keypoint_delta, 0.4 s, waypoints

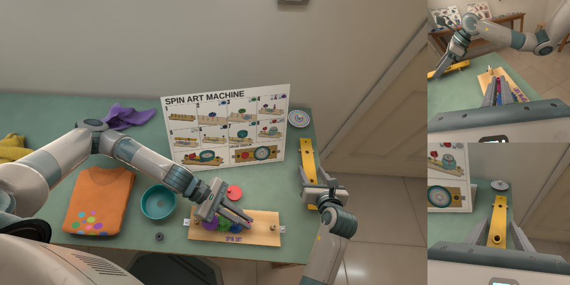R 343 808 353, 6 55 83, 100 0 -7, 62. L 93 773 161, 80 46 -39, -43 -1 -90, 11. Base. Camera 832, -1 86 51, 100 2 0

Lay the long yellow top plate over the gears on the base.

R500501501540499497462500502 L500501501504501510495501490 B500500500
